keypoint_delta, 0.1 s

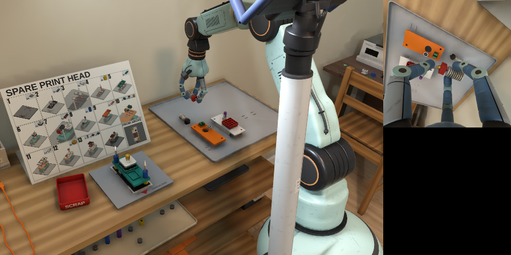R 45 676 1175, -2 100 -1, -57 0 82, 34, tips 0 -36 146, 20 9 149, -14 10 147. Base. Camera 826, 3 57 82, 100 -6 0

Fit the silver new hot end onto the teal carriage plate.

R478500454487501509505501484t500500500i494499497m507499497 B500500500
